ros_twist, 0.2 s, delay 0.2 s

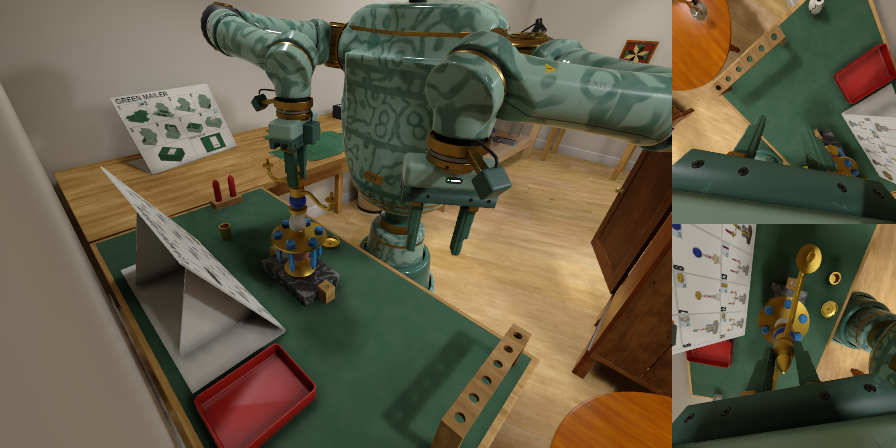R 397 1 269, 0 1 -100, -90 -44 0, 27. L 401 319 282, 0 0 -100, 64 -77 0, 50. Base. Camera 757 485 546, -59 -60 -54, -73 69 3

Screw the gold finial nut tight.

right_twist: {linear: {x: 0.002, y: 0.000, z: -0.001}, angular: {x: 0.02, y: -0.02, z: -2.06}}
right_gripper: {position: 0.000}
left_twist: {linear: {x: 0.000, y: 0.000, z: 0.000}, angular: {x: 0.00, y: 0.00, z: 0.00}}
left_gripper: {position: 0.050}
cmd_vel: {linear: {x: 0.000, y: 0.000}, angular: {z: 0.00}}
